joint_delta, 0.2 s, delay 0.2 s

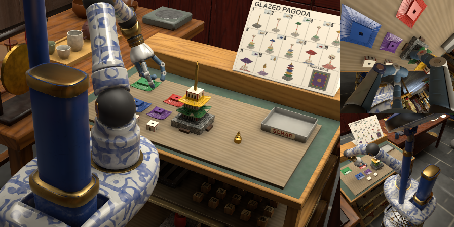R joints -50 43 -28 87 -7 67 119, 507 150 934, -1 -47 -88, 1 -88 47, 48, tips 0 16 123, 34 20 147, -35 20 147. Torso joints 523. Base. Camera -944 -722 1777, 76 42 -50, 50 -87 4

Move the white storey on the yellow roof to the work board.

R553411463595465451424500t500500498i500500500m499500501 B500500500
